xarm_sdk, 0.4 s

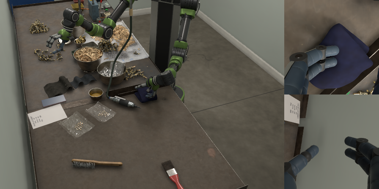R 827 -408 354, 89 -22 -39, 38 -9 92, 45, tips 0 -32 145, 12 31 146, -12 31 146. L 646 155 46, -3 -27 -96, -10 -96 27, 73, tips 0 93 135, 12 3 139, -12 3 139. Camera 2031 684 1286, -71 -29 -64, -40 92 2
right.set_servo_cartesian([827.0, -407.8, 354.1, 113.1, 0.2, 76.0])
right.set_gripper_position(306)
right.move_thumb(0.0, -31.7, 145.4)
right.move_index(11.5, 30.8, 146.4)
right.move_middle(-11.5, 30.8, 146.4)
left.set_servo_cartesian([646.2, 154.9, 45.9, 164.1, 0.3, -6.2])
left.set_gripper_position(495)
left.move_thumb(0.0, 93.5, 135.5)
left.move_index(11.5, 3.1, 138.6)
left.move_middle(-11.5, 2.7, 139.1)

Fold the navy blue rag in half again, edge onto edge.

right.set_gripper_position(308)
right.move_thumb(0.0, -31.8, 145.4)
right.move_index(11.5, 30.5, 146.6)
right.move_middle(-11.5, 30.5, 146.6)
left.set_servo_cartesian([664.4, 142.1, 46.7, 166.9, 0.0, -5.9])
left.set_gripper_position(498)
left.move_thumb(0.0, 93.6, 135.5)
left.move_index(11.5, 2.8, 138.8)
left.move_middle(-11.5, 2.4, 139.3)
